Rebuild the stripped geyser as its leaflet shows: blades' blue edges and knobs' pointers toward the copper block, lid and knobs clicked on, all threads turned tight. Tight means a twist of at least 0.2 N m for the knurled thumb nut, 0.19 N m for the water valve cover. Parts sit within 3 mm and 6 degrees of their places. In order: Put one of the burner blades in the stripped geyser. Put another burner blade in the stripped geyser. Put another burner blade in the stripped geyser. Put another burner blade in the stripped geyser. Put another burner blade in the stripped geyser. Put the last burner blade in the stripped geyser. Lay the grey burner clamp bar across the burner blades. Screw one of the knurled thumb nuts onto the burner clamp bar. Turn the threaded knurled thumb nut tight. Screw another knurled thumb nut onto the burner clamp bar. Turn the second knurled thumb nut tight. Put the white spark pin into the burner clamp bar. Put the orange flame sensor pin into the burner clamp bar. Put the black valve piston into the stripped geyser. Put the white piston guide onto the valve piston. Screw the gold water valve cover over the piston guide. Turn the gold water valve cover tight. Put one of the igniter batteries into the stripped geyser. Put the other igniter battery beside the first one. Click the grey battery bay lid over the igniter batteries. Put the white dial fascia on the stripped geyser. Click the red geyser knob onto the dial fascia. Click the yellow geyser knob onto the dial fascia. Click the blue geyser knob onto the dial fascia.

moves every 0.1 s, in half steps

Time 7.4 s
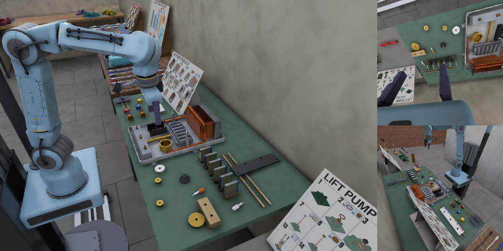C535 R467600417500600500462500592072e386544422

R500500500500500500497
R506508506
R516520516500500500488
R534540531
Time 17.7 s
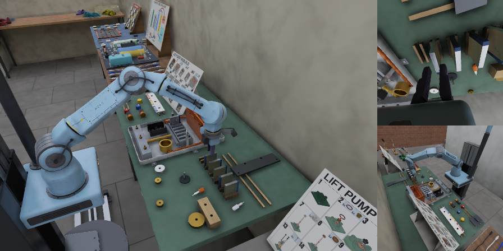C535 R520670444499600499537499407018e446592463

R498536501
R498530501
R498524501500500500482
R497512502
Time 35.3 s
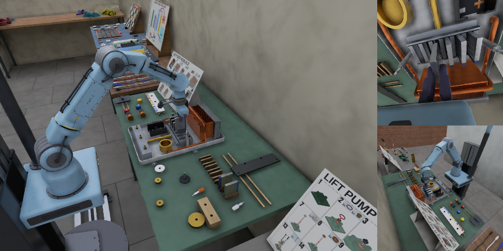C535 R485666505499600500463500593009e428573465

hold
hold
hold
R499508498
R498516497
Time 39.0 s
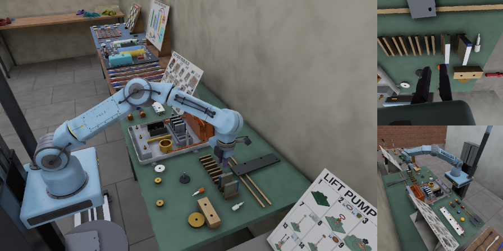C535 R531664417498600499550500413018e456597443

R515518470499528498500
R506520490499512498500
R501514497
hold
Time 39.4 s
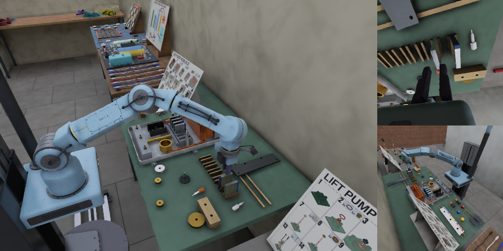C535 R533668413498600499537499407018e459601441

R500500500
hold
hold
hold
R500518500502498499500
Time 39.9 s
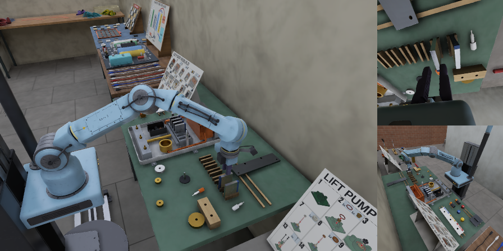C535 R533668413499600499538499407018e459601441

R499536498
R498542501502500499500
R498536504502500499482
R498522504
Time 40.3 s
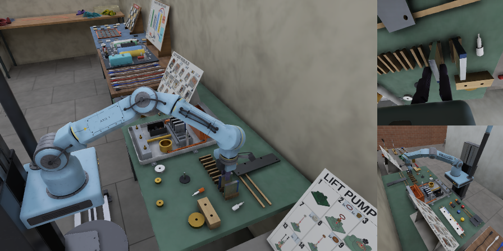C535 R533677413499600500538500408015e460604442

R499506503
hold
hold
R500500500
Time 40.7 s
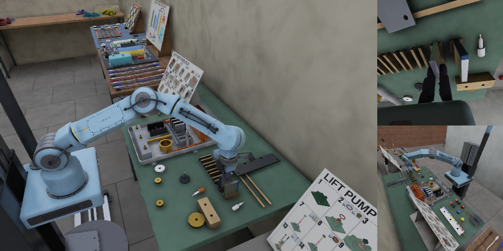C535 R532677414499600500538500408009e460604442

hold
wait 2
R498478501
R497454506500492500500
R480438534500462500500
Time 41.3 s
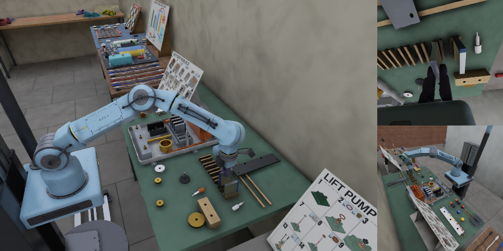C535 R532672414499600500540500409009e458601442

R466436565500432500500
R457434582500416500500
R454438584500410500500
R454442584500410500500
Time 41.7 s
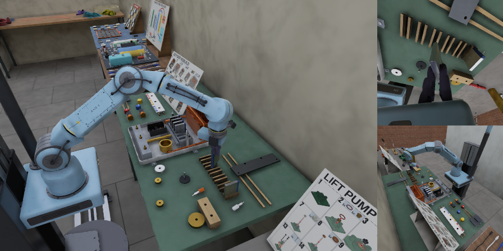C535 R522657432500600500589500454009e447586448

R453442587500408500500
R452450585498408501500
R453458587498408501500
R453470587501410502500
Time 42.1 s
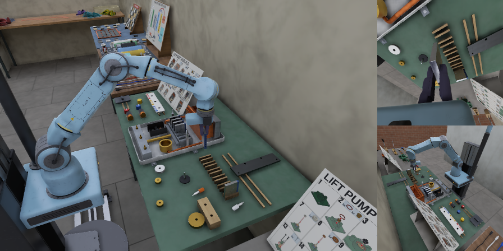C535 R512647451500600499598500521009e436574452

R454480584501410502500
R454488584500408500500
R453496587500408500500
R452506585500410500500
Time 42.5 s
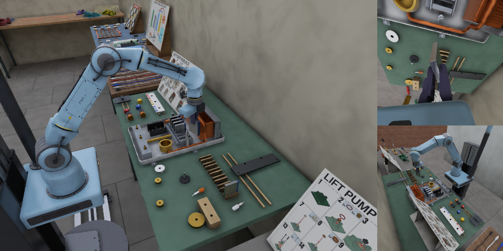C535 R502645470500600500561501579009e428568453

R453512582500410500500
R454518584500410500500
R454524581500412500500
R456536580500416500500
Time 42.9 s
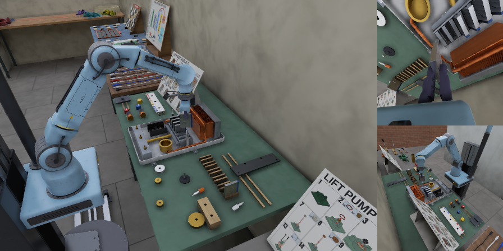C535 R492650488500600499497501600009e425567456

R459550574500422500500
R473562550500444500500
R486560524500472500500
R493548508500490500500
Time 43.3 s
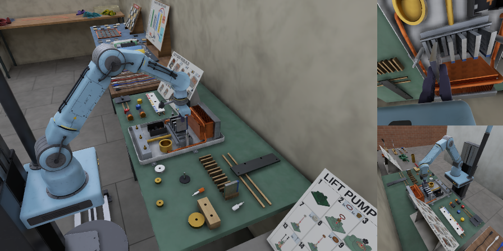C535 R487661497500600499463501593009e427570461

R498530504
R498516501
R500506500
R500502500500500500500
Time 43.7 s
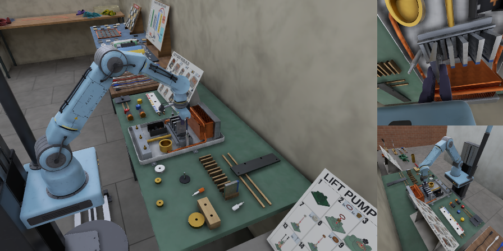C535 R487666498500600499462501593009e428572462

hold
hold
hold
R501510502
R502522503502498499500
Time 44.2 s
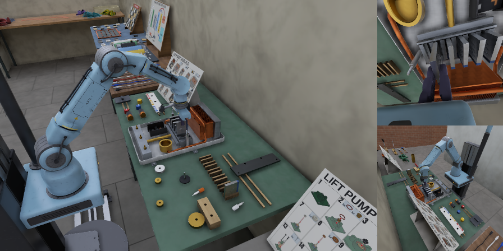C535 R487668498500600499462501592009e429572462

R502534503
R500536500
R499534498
R499526498
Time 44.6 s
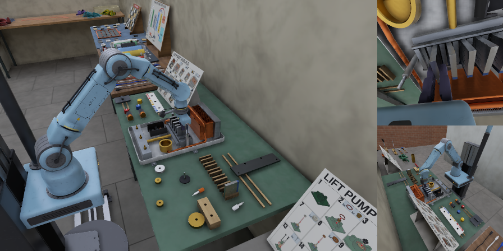C535 R487675498500600500461500592009e431575464

R500514500
hold
R500500500
hold
R500500500500500500510
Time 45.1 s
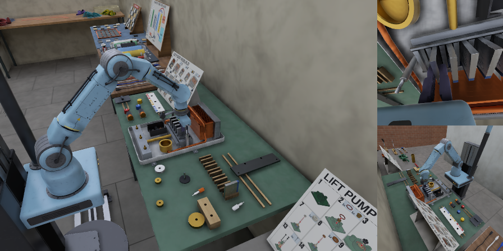C535 R487676498500600500461500592009e432576464

R498500501500500500506
R499496503
R501478502
R503456494
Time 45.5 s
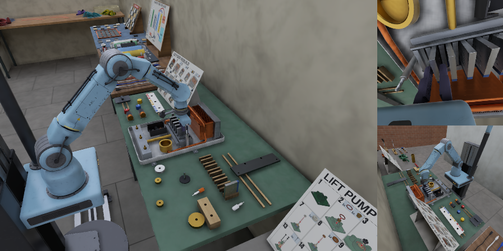C535 R487674498500600500461500592015e431576464

R514432471
R530418444
R551438411
R560474392
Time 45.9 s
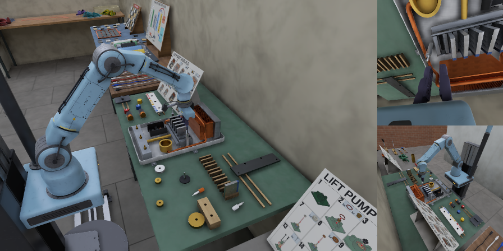C535 R493660487501600500461500592015e429570455

R568494381
R565496380
R565500380
R565502380500502500503
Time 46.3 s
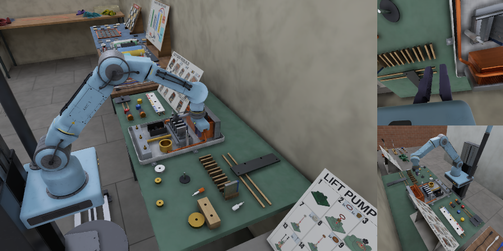C535 R508659460500600500461500592015e437572442

R564508383
R565512380
R565516380
R565518380
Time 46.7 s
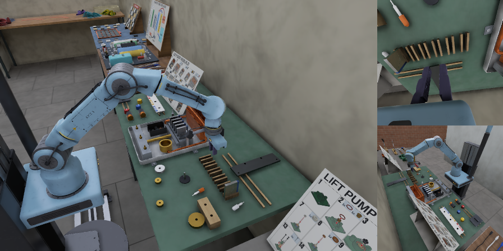C535 R522661434500600500462500593018e446580430

R559520390
R555520395
R547516413500500500500
R533514437
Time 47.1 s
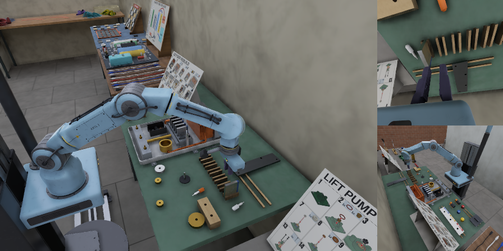C535 R533665412499600500462500593018e456592418

R520516466
R508520486
R502514499
R500506500
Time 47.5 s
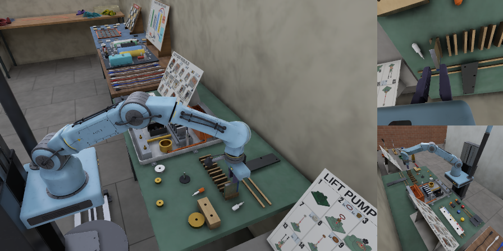C535 R536668407499600500462500593018e458597416

R500502500
hold
hold
hold
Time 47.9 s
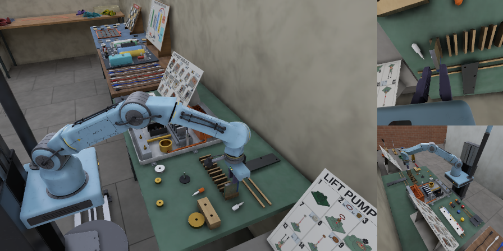C535 R536669407499600500462500593018e458597416

R500518500
R499536498498500501500
R500542496
R500536496500500500482
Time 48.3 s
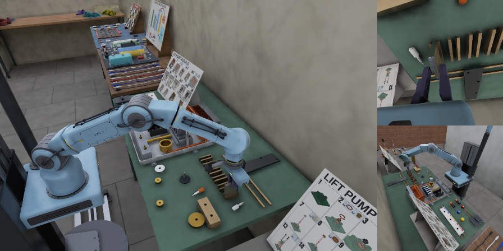C535 R536676406499600499462500593018e459599415

R500520496
R502508496
hold
hold
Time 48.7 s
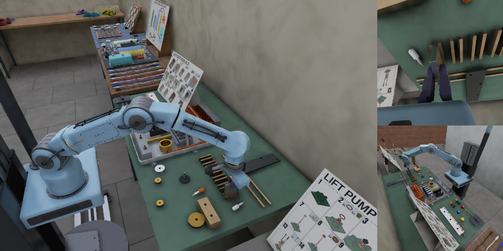C535 R536677406499600500462500592009e460601415

hold
hold
hold
R500480500
R497460506
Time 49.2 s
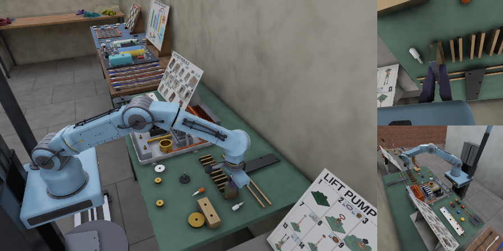C535 R536675406499600500462500593009e460600415

R480448537
R460446576
R448444599
R444450603
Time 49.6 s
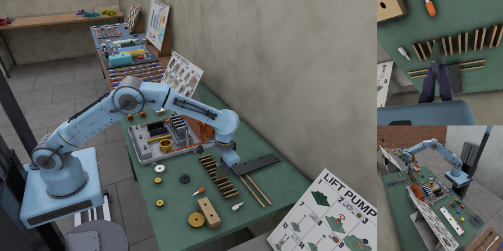C535 R527663422500600499462500593009e452587423

R443456606
R443456606
R441458610
R441462610
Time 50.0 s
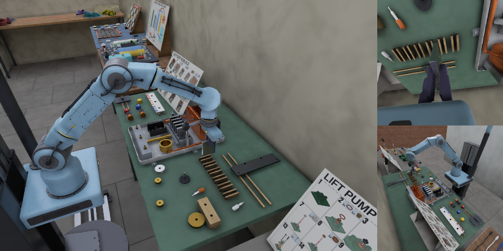C535 R515654446500600500462500593009e441574434

R441466610
R441468610
R438470614
R438476614
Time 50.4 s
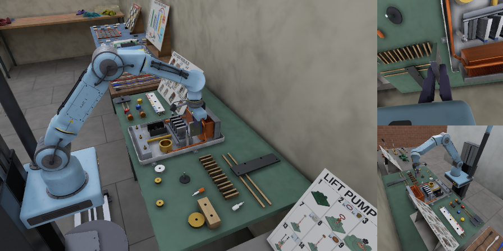C535 R502647471500600499462500593009e431568445

R439488611
R443504606
R456540580
R472574548
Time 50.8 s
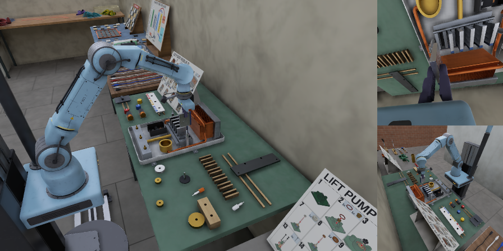C535 R491652490499600499462500592009e426567455

R489578520
R497562506
R500540500
R502526499
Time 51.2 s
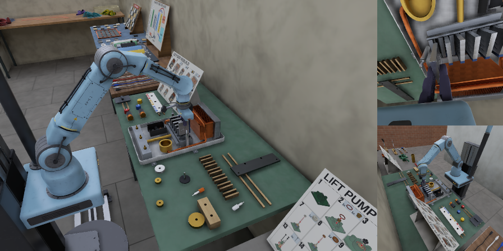C535 R490664492499600499462500592009e429571458

R501514497
hold
R500500500
hold
hold
R500500500
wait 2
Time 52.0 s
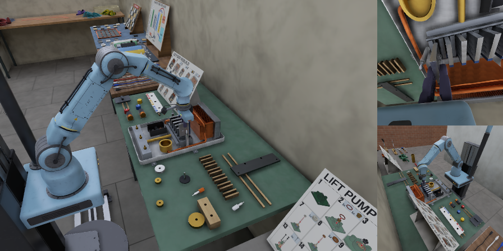C535 R490666492499600499462500593009e430572459

R499508498
R496516498
R497524499
R499528498501500497500
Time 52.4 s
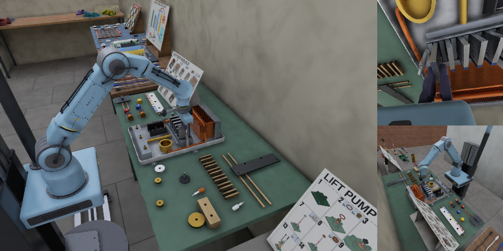C535 R490670492500600500462500593009e431573459

R499530498
R500528500500500500500
R500526500
R500520500
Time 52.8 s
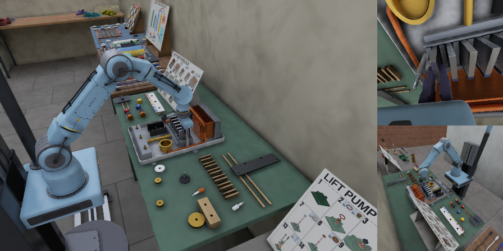C535 R490676492500600500462500592009e433575460

hold
R500504500
R500502500
hold
R500502500500500500510
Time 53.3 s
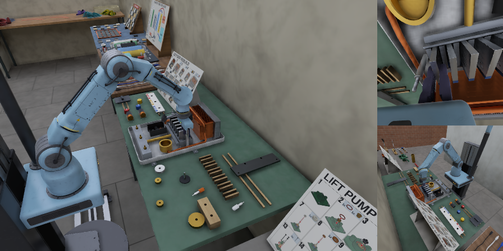C535 R490676492500600500462500592009e433576460

R498502501500500500506
R499498503
R499478503
R505456497501506497504
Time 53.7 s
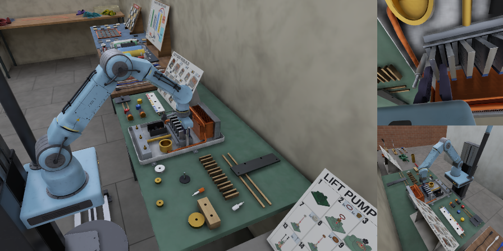C535 R490673492500600500462500593016e433575460

R524436482503528494500
R546430467507552492506
R565454456512570489500
R576484443514582488509
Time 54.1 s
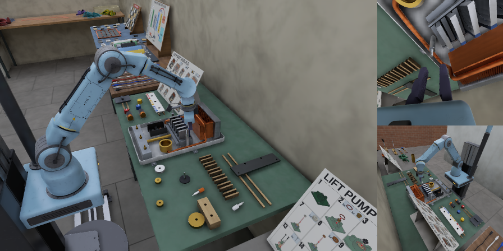C535 R500662484509600504505495600027e430571457

R577504445518586487500
R576510448521584488506
R577510445522584490500
R578512444526584492505
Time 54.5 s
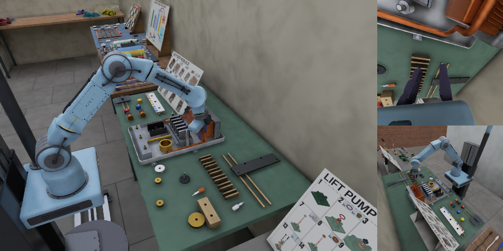C535 R517664472521597510563478575038e435574455

R577514445530584492500
R576516443533582493506
R577518445534582495500
R575520446537580497505
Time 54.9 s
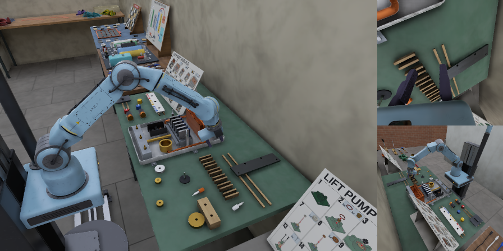C535 R534668460534593516592463516049e443581451

R573524447540578498500
R575526446543576499506
R575526446546574499500
R575528446547574501505
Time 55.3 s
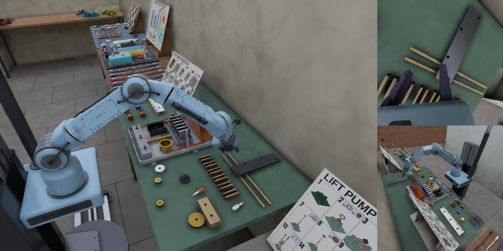C535 R548672449545587521585466459058e453592445

R573528447550572504500
R570528449550566504503
R559522455543554503500
R547520469533540502500
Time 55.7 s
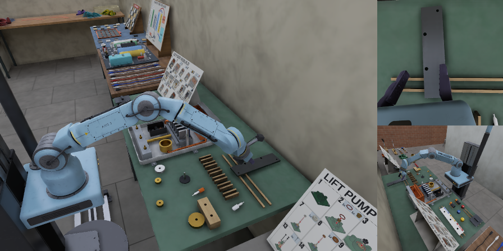C535 R565679437555579526549494413066e461606437

R532518487521522500500
R518516499509508500500
R510510506
R504506502500500500500
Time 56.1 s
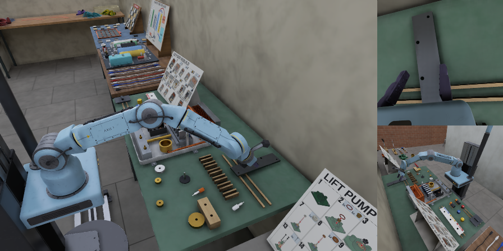C535 R568681436557577527543500410066e464612435

hold
R501500502
R501500502
hold
hold
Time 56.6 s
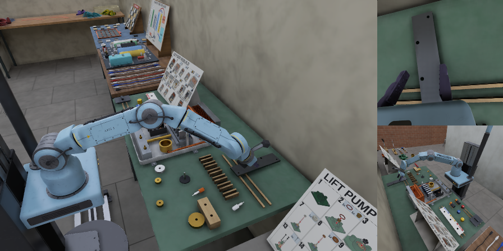C535 R568682436557577527543500410066e464613435

R508506502
R516514504
R520526507497502499500
R520528511
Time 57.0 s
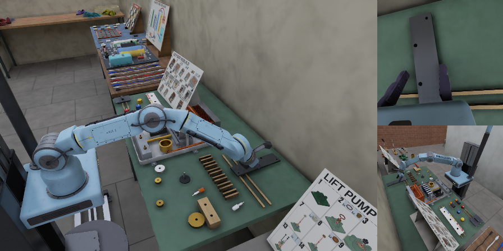C535 R571684437557577526543499410066e466618435

R519526512
R514520508500500500460
R507510508502500499460
R501502506502500499460
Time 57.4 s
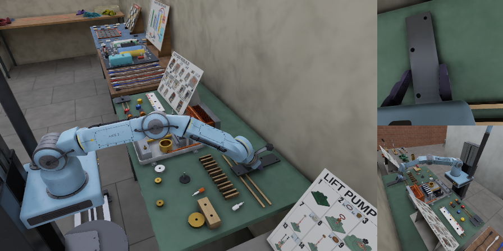C535 R574689439558577526542499409056e468625436

R499500503500500500490
R498500501500500500490
R498500501500500500490
hold
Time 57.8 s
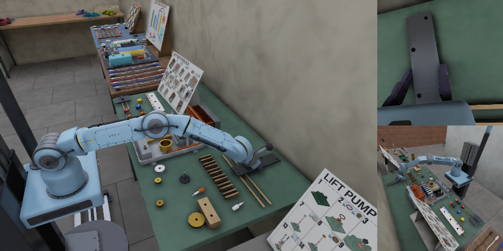C535 R574689440558577526542499409055e467625436

hold
hold
R500478500
R498454504495494499500
R481424515478478494500
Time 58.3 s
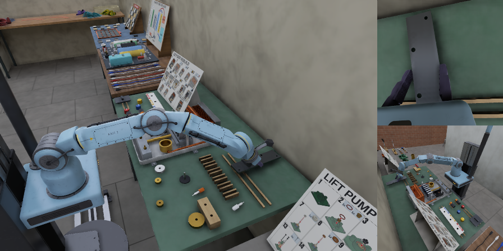C535 R573683440557578525546495411055e467622437

R462412526461462492500
R449420536447448491500
R444444539439440491500
R440460541438436492500
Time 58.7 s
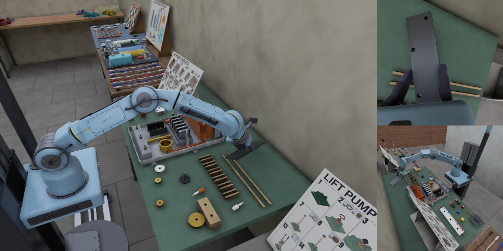C535 R562668448554582515575461446055e458603446

R439462542437434494500
R440464541436434497500
R440466544437432499500
R440466544439432502500
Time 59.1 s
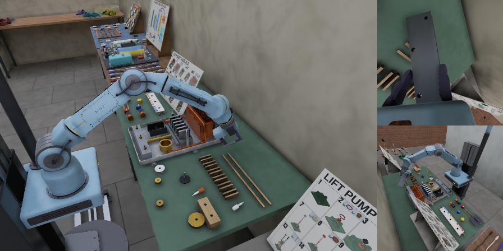C535 R549660457551586503585449511055e448590456

R440466541439430507500
R439470542440430509500
R440474541441430510500
R439480542442430515500
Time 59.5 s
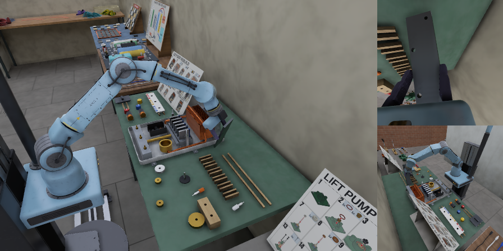C535 R536654467546588490565474571055e437582465

R440482541443428517500
R440486541445428517500
R440490541446428522500
R440494544445430524500
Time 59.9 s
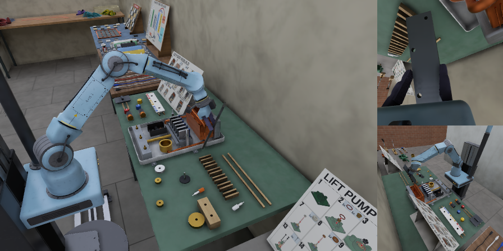C535 R525652474542588479525511596055e429578471

R440496544446430526500
R439500542448428530500
R438504540450430533500
R440508541451432535500
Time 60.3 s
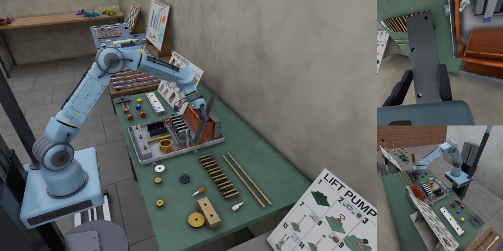C535 R510652485536586464461549578055e422576476

R440510544450432538500
R440512541454434540500
R439514542455432542500
R440514541456434544500
